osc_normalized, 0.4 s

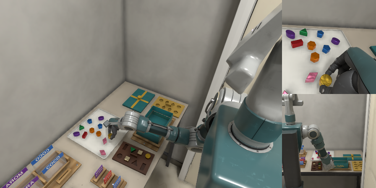R 532 -211 862, 21 23 -95, 74 -67 0, 12, tips 15 27 125, 15 62 126, 7 44 65, -10 41 58, -22 41 53. Base. Camera 170 287 1628, 29 -72 -63, -92 -40 4

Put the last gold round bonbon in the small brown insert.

[-0.400, 0.279, -0.040, -0.009, -0.001, 0.177, 1.00, 0.000, 0.000, 0.000, 0.000, 0.000, 0.000, 0.000, 0.000, 0.000, 0.000, 0.000, 0.000, 0.000, 0.000, 0.000, 0.000, 0.000, 0.000]
